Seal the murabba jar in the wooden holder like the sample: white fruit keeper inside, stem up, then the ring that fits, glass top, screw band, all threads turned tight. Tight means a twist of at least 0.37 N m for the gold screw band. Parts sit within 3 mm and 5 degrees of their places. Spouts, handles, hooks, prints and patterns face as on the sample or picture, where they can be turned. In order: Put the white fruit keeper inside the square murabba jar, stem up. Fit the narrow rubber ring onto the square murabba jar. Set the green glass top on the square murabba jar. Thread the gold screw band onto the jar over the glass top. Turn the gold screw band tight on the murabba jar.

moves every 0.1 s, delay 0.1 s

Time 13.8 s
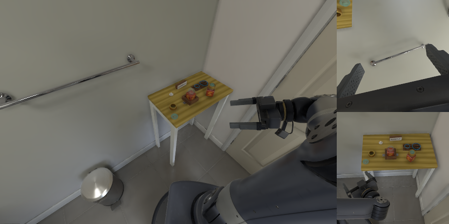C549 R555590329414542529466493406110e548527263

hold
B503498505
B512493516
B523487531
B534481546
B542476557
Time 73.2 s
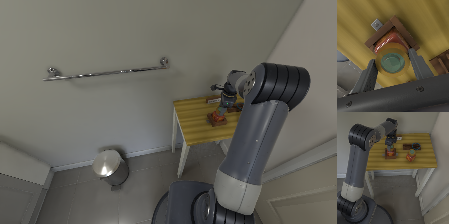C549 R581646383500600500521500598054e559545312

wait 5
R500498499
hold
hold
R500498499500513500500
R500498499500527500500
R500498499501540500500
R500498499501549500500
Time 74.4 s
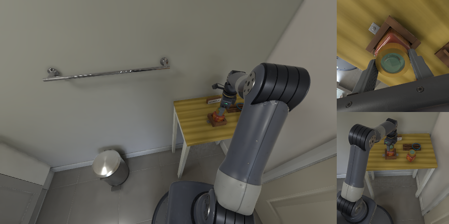C549 R580646382500600499547500588054e559545312

R501498500500553500500
R501499500500553500500
R501499499501554500500
R500499499501554500500
R500498499500555500500
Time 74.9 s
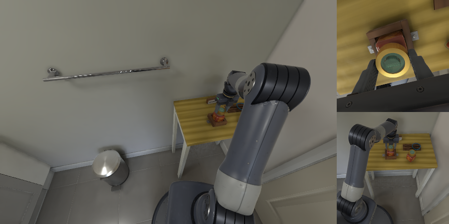C549 R581647382500600500600500508054e559545312

R501498499500555500500
R501498499501554500500
R501499499501554499500
R501499499500554499500
R501499499500554500500
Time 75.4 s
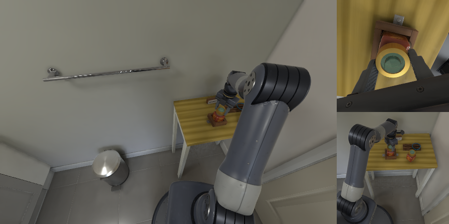C549 R581647382500600500559500419054e559545312

R501499499500555500500
R500499499500554500500
R500499499500555500500
R500499499500554500500
R500499499501554500500
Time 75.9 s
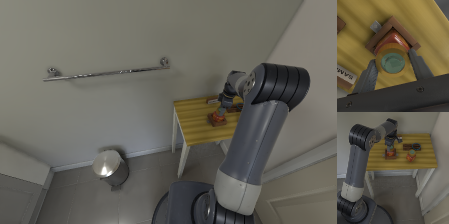C549 R581647382500600499460499408054e559545312

R500499499501554499500
R500499499500555500500
R501498499500553500500
R501498499501545500500
R500498499501534500500
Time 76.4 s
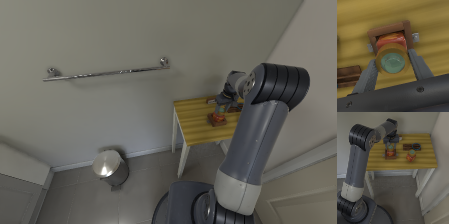C549 R580647382500600500402500483054e559545312

R500498499500518499500
hold
R501498499500501500500
hold
hold
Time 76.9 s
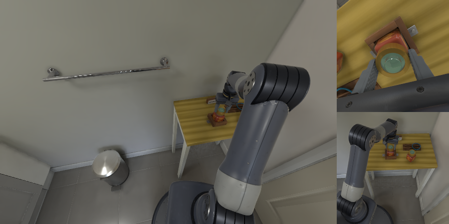C549 R581647382500600500400500506054e559545312

hold
R500498499500500499510
hold
hold
R500500499
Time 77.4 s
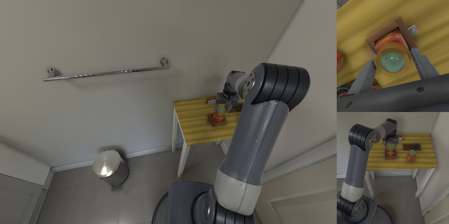C549 R581647382500600500400500506064e559545312

R500500499500499500500
R500500499500491500500
R500500499500479500500
R500499499500465500500
R500499499500454500500
R500499499500447500500
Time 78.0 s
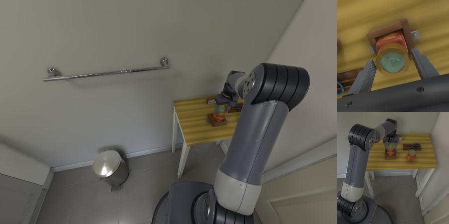C549 R580647382501600500403500476064e559545312

R500500499500445500500
R500499499500445500500
R500499499500447500500
R500499499500447500500
R501500499500447500500
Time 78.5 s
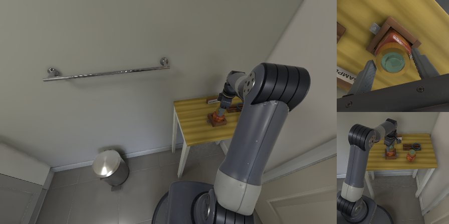C549 R580647383501600500470500405064e559545312

R501500499499446500500
R500500499499446500500
R500499499500446500500
R500499499500446500500
R500499499500447500500
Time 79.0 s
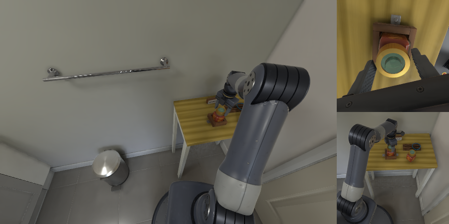C549 R581647382500600500565500424064e559545312

R500499499500446500500
R500499499500446500500
R500499499500447500500
R500500499500454500500
R500500499500463500500
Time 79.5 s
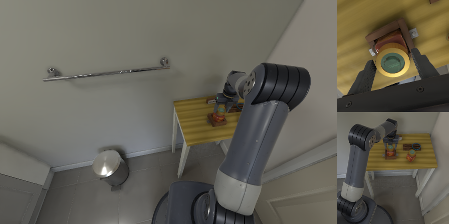C549 R580647382500600500599500515064e559545312

R500499499500478500500
R500499499500492500500
hold
R500499499500500500481
hold
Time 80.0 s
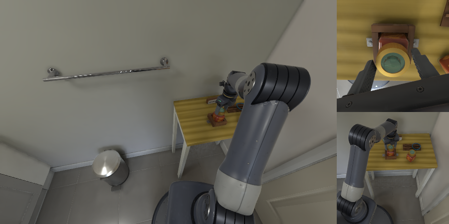C549 R580647382500600500587500549064e559545312

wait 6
R501500499
hold
hold
R500501500500512500500
R500501500500525500500
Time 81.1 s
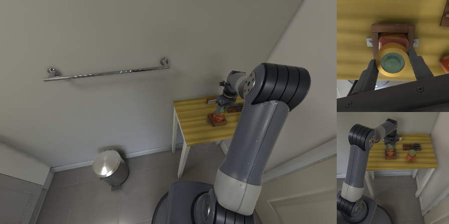C549 R581647382500600500587500549053e559545312

R500501499500537500500
R501501499500546500500
R501501499500550500500
R501501499500551500500
R501501499500550500500
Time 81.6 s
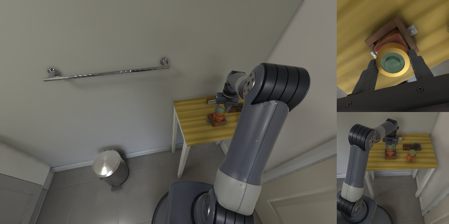C549 R581647383500600500598500481053e559545312

R501501499500548500500
R501501499500542500500
R501501499501535500500
R501501499501527500500
R501501499500520500500
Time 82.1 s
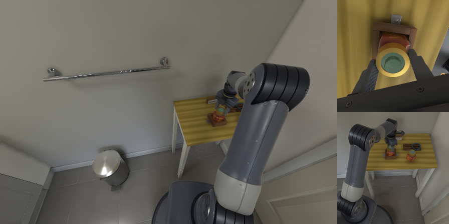C549 R581647382500600500554500416053e559545312

R501501499500516500500
R501501499501514500500
R501501499500512500500
R501501499500511500500
R501501499501510500500
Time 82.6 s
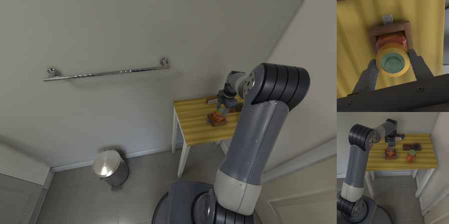C549 R581647382500600499527499404053e559545312

R501501499501509500500
R501501499500507500500
R501501499500506500500
R501501499501506500500
R501501499501506500500
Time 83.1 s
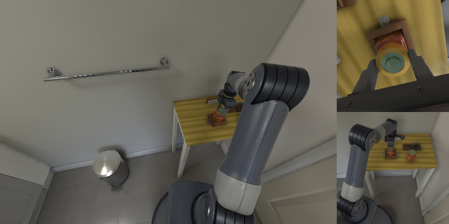C549 R581647382500600499513499401053e559545312

R501501499500506500500
R501501499500506500500
R501501499501506500500
R501501499501506500500
R501501499500505500500
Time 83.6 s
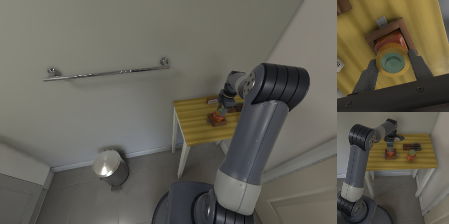C549 R581647382500600500502500400053e559545312

R501501499500505500500
R501501499501506500500
R501501499500506500500
R501501499500506500500
R501501499501506500500
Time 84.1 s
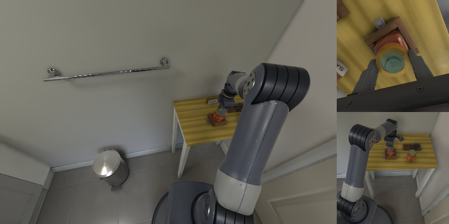C549 R581647382500600499492499400053e559545312

R501501499500506500500
R501501499500505500500
R501501499501505500500
R501501499500506500500
R501501499500506500500
